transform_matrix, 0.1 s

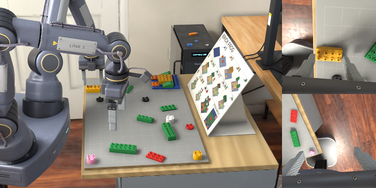R 422 -161 287, 0 0 -100, 0 -100 0, 110. L 170 455 58, 0 0 -100, 97 22 0, 61. Base. Camera 689 -1326 1031, -15 86 -49, 99 17 1
right matrix: 1.000 0.000 -0.002 0.422 0.000 -1.000 -0.001 -0.161 -0.002 0.001 -1.000 0.287; gripper: 0.110
left matrix: -0.225 0.974 0.005 0.170 0.974 0.225 0.000 0.455 -0.001 0.005 -1.000 0.058; gripper: 0.061
base: 0.000 0.000 0.000

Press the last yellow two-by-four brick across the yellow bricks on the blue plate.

left matrix: -0.225 0.974 0.005 0.170 0.974 0.225 0.000 0.455 -0.001 0.005 -1.000 0.055
base: 0.000 0.000 -0.001
